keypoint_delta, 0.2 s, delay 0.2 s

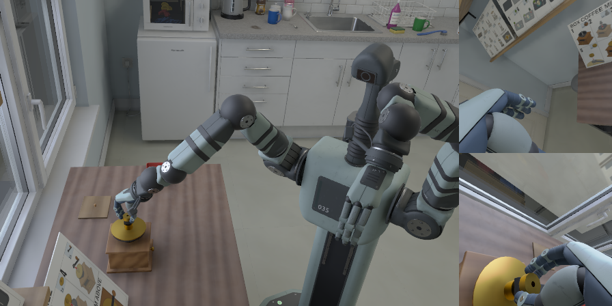R -247 853 944, 0 100 2, -85 -1 53, 24, tips 13 22 104, 20 57 105, 6 59 105, -9 36 47. L 263 519 591, 0 100 0, 57 0 82, 81, tips 13 10 103, 18 -89 104, 3 -89 105, -11 -90 102. Base. Camera 1023, 4 54 84, 100 -7 0

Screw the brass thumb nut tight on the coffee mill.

R501500502514500535485500461t500495500i500506500m500503500r500498506 L501500501 B500500500
